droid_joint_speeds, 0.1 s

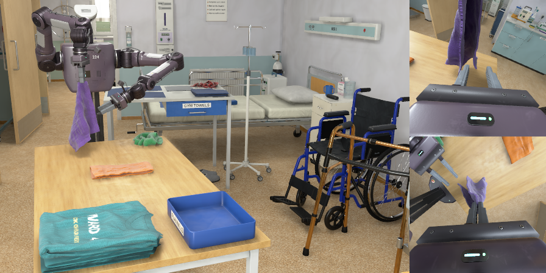R joints 144 3 -139 76 -64 62 -92, 546 -82 1212, 0 0 -100, 90 -43 0, 3. L joints 90 57 -108 112 -13 26 -101, 471 11 1046, 7 -91 -40, -98 -14 16, 39. Torso joints 761. Base. Camera 2743 -273 1530, -90 33 -27, 35 94 0

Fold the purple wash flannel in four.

[0.00, 0.00, 0.00, 0.00, 0.00, 0.00, 0.00, 1.00, -0.17, -0.30, 0.04, -0.09, 0.11, -0.25, 0.06, 0.64, 0.000, 0.000, 0.000, 0.00]
